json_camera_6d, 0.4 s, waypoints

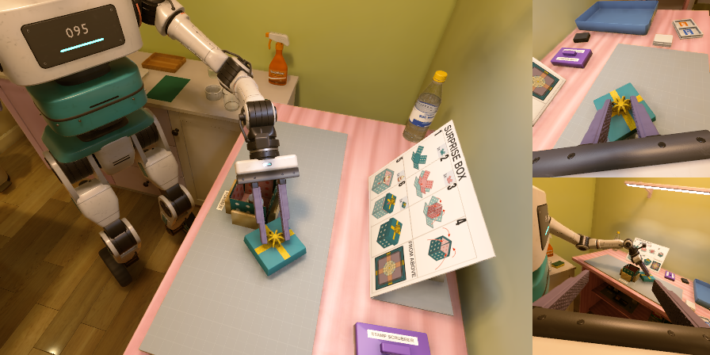R -517 -98 570, 94 -1 34, 26 65 -71, 128. L 18 124 673, 13 99 0, -98 13 -14, 37. Base. Camera 637, 2 -68 -73
{"right": {"position": [-0.517, -0.098, 0.570], "rotation": [0.210, -0.760, -0.615, 0.263, 0.649, -0.714], "gripper": 0.128}, "left": {"position": [0.018, 0.124, 0.673], "rotation": [0.136, -0.022, -0.990, -0.982, 0.126, -0.138], "gripper": 0.037}, "base": [0.000, 0.000, 0.000]}

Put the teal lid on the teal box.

{"right": {"position": [-0.517, -0.098, 0.571], "rotation": [0.210, -0.761, -0.615, 0.263, 0.649, -0.714], "gripper": 0.128}, "left": {"position": [0.011, 0.060, 0.621], "rotation": [-0.129, 0.028, -0.991, -0.984, -0.128, 0.124], "gripper": 0.034}, "base": [0.000, 0.000, 0.000]}
